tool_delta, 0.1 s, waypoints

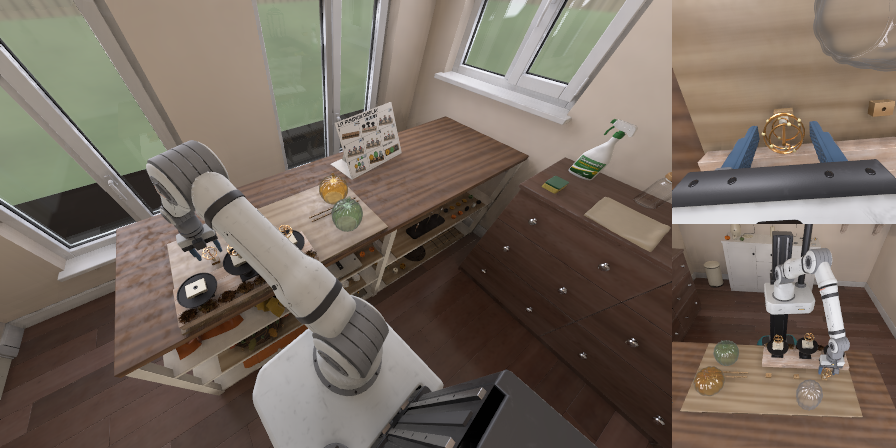R -475 713 476, 1 100 -1, 85 0 52, 64. Base. Head -40 49. Camera 791, 0 76 65, 100 0 0

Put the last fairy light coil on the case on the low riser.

R500500503501501501500 B500500500 E504500
